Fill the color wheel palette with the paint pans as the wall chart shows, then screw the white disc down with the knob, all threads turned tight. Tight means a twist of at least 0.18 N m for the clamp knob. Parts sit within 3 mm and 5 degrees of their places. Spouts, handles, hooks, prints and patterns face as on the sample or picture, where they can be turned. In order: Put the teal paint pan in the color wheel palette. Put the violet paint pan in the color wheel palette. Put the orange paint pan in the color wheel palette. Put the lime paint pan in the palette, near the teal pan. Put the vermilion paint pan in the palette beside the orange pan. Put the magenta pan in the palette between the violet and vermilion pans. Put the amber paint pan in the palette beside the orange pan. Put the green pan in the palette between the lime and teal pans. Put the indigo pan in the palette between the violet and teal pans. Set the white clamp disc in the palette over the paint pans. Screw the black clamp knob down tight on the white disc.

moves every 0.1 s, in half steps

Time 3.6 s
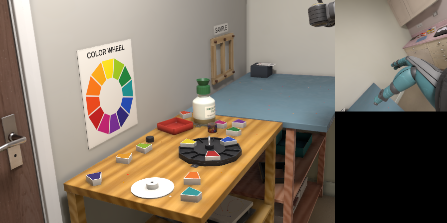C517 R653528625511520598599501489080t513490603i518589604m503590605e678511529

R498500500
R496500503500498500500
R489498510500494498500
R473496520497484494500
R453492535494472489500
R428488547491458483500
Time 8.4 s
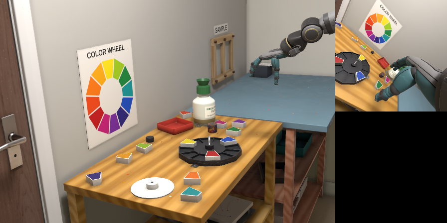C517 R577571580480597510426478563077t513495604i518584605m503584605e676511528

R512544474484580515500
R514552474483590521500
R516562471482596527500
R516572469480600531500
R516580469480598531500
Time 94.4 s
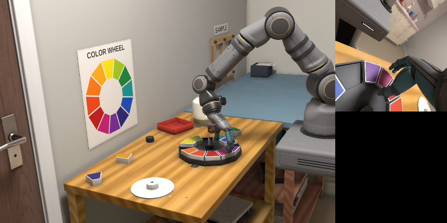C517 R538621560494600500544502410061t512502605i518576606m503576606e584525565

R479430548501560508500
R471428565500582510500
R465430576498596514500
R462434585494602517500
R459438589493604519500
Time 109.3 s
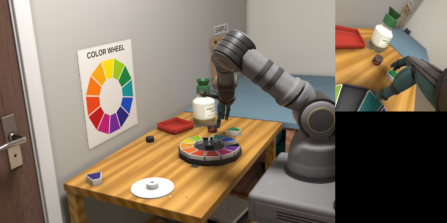C517 R545616607484598508532497595077t513495605i518585606m504584606e543532510

R541494546500408488500e680426609
R537490545499410492500
R537494545497410496500
R537502543496410501500
R534512541496412503500
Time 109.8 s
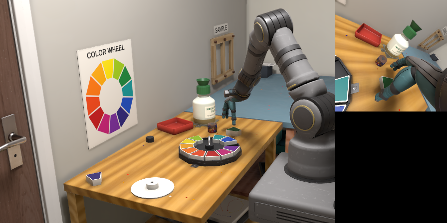C517 R553617615490599497471500596077t513495605i518585606m504584606e571525529

R532522536497422505500
R528528528499434504500
R521528517499454504500
R512524510499472504500
hold
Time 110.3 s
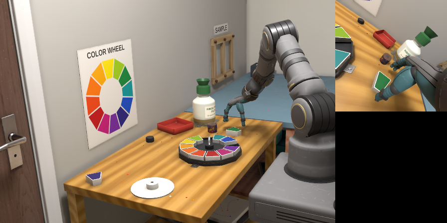C517 R559622620490599491434500575077t513495605i518585606m504584606e578533541

hold
hold
hold
hold
R498514498t500504500i499496500m500496500
R495528497t500510500i499490500m500491500
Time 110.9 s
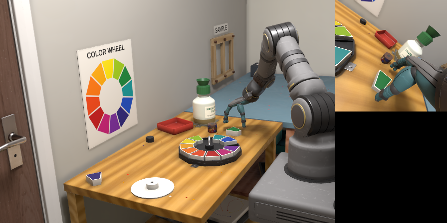C517 R559623620489599490433500574075t513496605i518584606m504584606e579534542

R495540497t500511500i500489500m500489500
R495542497t500511500i500490500m500489500
R495534497t500511500i500490500m500488500
R498522498t500502500i500500499m500499500
Rt500507499i500497499m500498499
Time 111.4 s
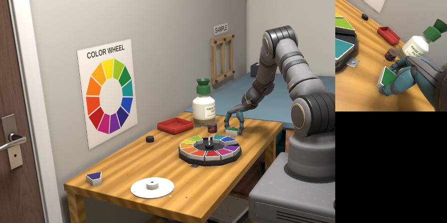C517 R558630620489599491433500574046t513510605i518569606m504568606e579537544

R500502500t501513498i500493499m500498499
Rt501520497i500487499m500493499
Rm500493499
Rt501519497i500486499m500491499
hold
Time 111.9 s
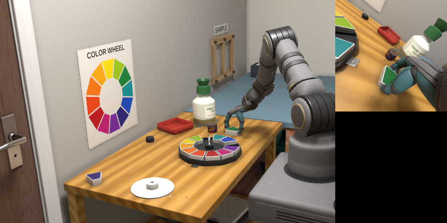C517 R558630620489599490433500574043t513513605i518568605m504568605e579537544

Rt501519496i499487498
R498496500
R496480501502502498500
R488462500502508498500
R468440501504522497500
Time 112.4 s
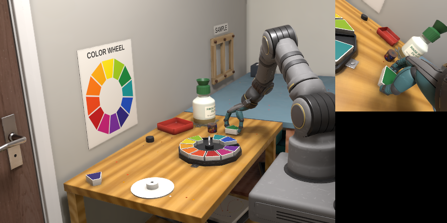C517 R558628620490599491434500575042t513512604i517567605m504568606e579536543

R444428502504540497500
R412426493506562499500
R392434480510580500500
R392452455512580502500
R403470436515574504500
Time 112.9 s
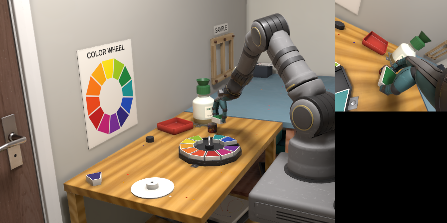C517 R542616618489599499468497595042t513512604i517567605m504568606e566527529

R419488421517560506500
R438504410517546508500
R458516409517532508500
R476528423513518504500
R487534443509510503500
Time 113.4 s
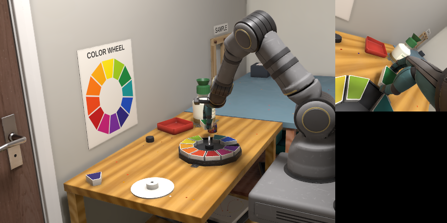C517 R530616602487598514499486599042t513512604i517567605m504568606e554524511

R495530466
R498522484
R499510494
hold
hold
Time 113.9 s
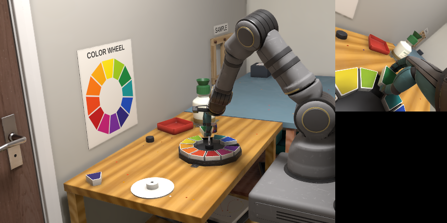C517 R529620597486598516501484599042t513512604i517567605m504568606e554524511

hold
hold
R506510497493506491500
R503510493487510484500e380580415
R493500493487512480500e358614392
R485490496494510485500e394602411
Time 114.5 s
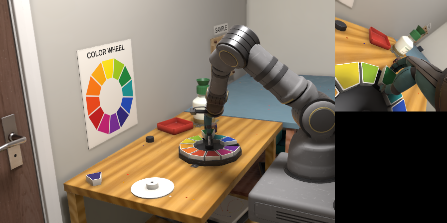C517 R530623596495599509505491599042t513513604i517568605m504568606e541532503

R490496498
R496510501
R500520502
R502518502
R502514500
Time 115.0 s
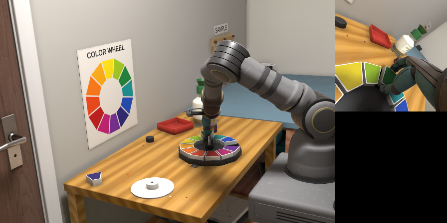C517 R529625596498600509507491599042t513513604i517568605m504568606e534541498

R501508496
R501506492
R500504490498500500500
R499502492494500499500
R499504496488500500500
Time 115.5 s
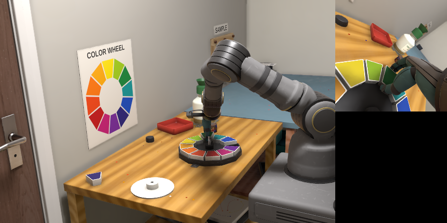C517 R529626595498600508507492599042t513513604i517568605m504569606e534540498

R500506498482500499500
R500508500478500499500
R500508502476500500500
R500506502482500501500t501516497i500485498m500489498
R500506500488500500500
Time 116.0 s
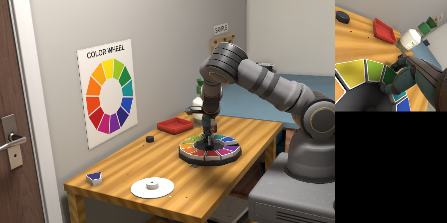C517 R529627595498600496507505600042t513514604i518569605m504569606e533542501

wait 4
R501502496t501510498i500491499m500494499
Rt500502500i500499500m500499500
R501500496t500499500i500501500m500501500
R502498498t500498500i500501500m500501500
R502488498t500498500i500501500m500501500
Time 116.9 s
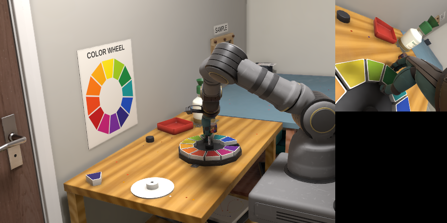C517 R529626595498600494507506600047t513512604i518572605m504572605e533542502

R500476498t500497500i500501500m500502500
R491464491499498504500t500491500i500506500m500506500
R475456481499496508500t500486500i500513500m500513500
R448454465500494516500t500485500m500512499e514472461
R421456447502490524500i500506500m500507500e523464452
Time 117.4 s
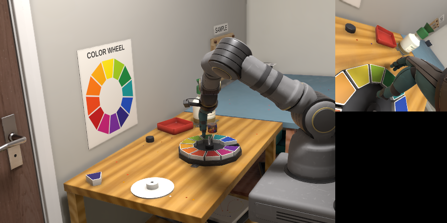C517 R524619591493600494504507600074t512497605i518585605m504584605e535539498

R396462429499488536500m500501500e533452453
R380470415498486543500
R371478408495484545500
R365484407494484543500
R362488405491482538500
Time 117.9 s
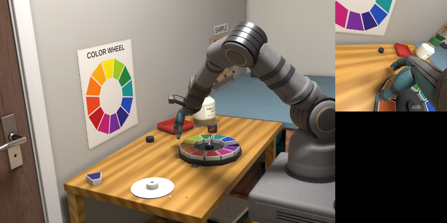C517 R499614574467594490492508599077t512494604i518584605m504584606e543530491

R361492406492482529500e510494482
R358494404495482519500e487518466
R357498406498482510500e466542450
R354502403502482500500e452566434
R354506403505482493500e445588427
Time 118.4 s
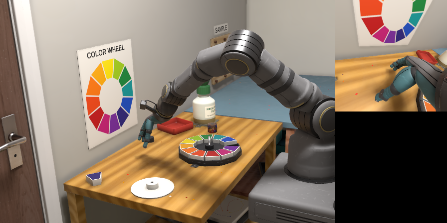C517 R470613555460590483479509597077t512494604i518584605m504584606e540533483

R354512403512482484500e443608430
R356516402515482482500e447618443
R367524409517484481500e454620462
R380528417518486483500
R405534433514488488500
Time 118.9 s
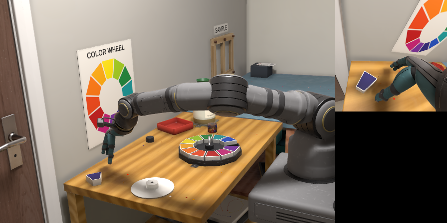C517 R443617538473596489469502595077t512494604i518584605m504584606e529556473

R430538450509492491500
R457534470505494495500
R477526483
hold
hold
